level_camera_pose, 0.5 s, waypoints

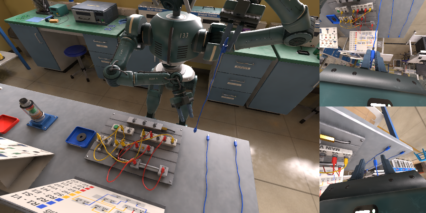R 148 607 474, 31 76 -57, 87 0 49, 46. L 212 218 459, -38 76 -53, 81 0 -58, 13. Base. Camera 710, 1 74 67, 100 -1 0
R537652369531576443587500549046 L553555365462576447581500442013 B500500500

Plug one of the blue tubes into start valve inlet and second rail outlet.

R546655353532575443587500549030 L553555365462576447581500442000
